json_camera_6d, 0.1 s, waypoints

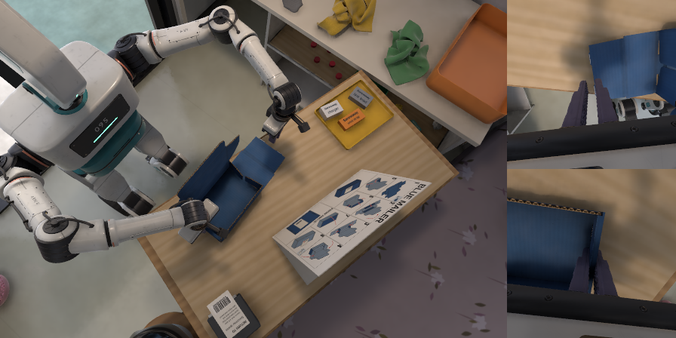R -164 196 1060, -4 31 95, -61 75 -27, 8. L 73 -112 1106, -8 34 94, -61 73 -31, 14. Base. Camera 1113, 5 -30 -95
{"right": {"position": [-0.164, 0.196, 1.060], "rotation": [0.794, 0.587, -0.157, -0.606, 0.748, -0.270], "gripper": 0.008}, "left": {"position": [0.073, -0.112, 1.106], "rotation": [0.792, 0.592, -0.148, -0.605, 0.732, -0.313], "gripper": 0.014}, "base": [0.000, 0.000, 0.000]}

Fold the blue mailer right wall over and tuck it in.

{"right": {"position": [-0.165, 0.198, 1.066], "rotation": [0.794, 0.590, -0.150, -0.607, 0.749, -0.267], "gripper": 0.004}, "left": {"position": [0.079, -0.104, 1.167], "rotation": [0.793, 0.591, -0.151, -0.607, 0.744, -0.278], "gripper": 0.014}, "base": [0.000, 0.000, 0.000]}
